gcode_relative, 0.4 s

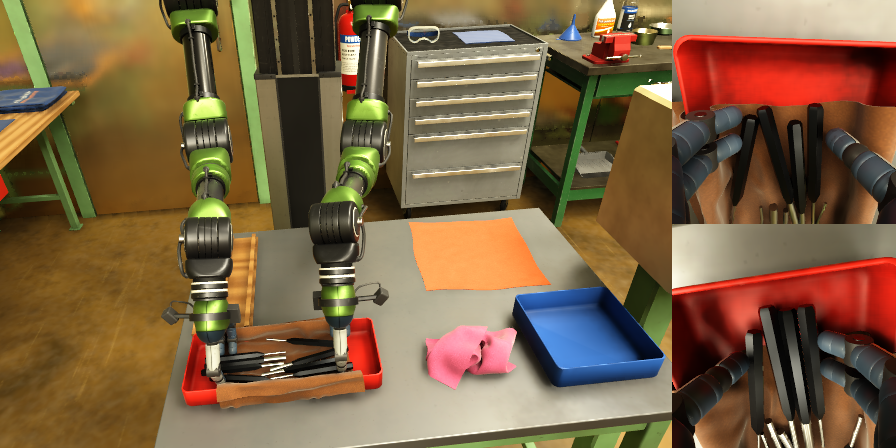R 743 -83 874, 0 0 -100, -100 -6 0, 52, tips 0 -35 145, 12 33 147, -12 35 146. L 718 128 886, -4 0 -100, 100 5 -4, 63, tips 0 41 145, 12 -39 147, -12 -39 146. Base. Camera 1353 162 1560, -84 -4 -54, -3 100 -4

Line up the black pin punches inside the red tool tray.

T1 G91 G1 X0.0 Y0.0 Z0.0 A0.0 B0.0 C0.0 S36.5
T2 G91 G1 X-0.1 Y0.3 Z-8.4 A0.0 B0.0 C0.0 S67.7
T2 M100 (thumb) 0.0 2.4 -0.1
T2 M100 (index) 0.0 -2.1 0.0
T2 M100 (middle) 0.0 -2.1 0.0
